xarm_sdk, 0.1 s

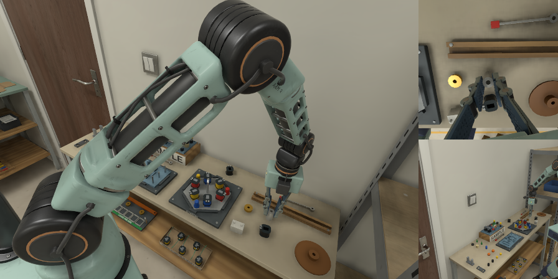R 532 -82 884, 0 0 -100, 59 -81 0, 20. Base. Camera 58 -297 1467, 54 63 -56, 78 -62 6
arm.set_servo_cartesian([532.2, -82.4, 884.1, -179.8, -0.2, 36.4])
arm.set_gripper_position(122)
base.move(0.0, 0.0, 0.0)

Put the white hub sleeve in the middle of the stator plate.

arm.set_servo_cartesian([532.0, -81.8, 888.1, -179.9, -0.2, 36.4])
arm.set_gripper_position(87)
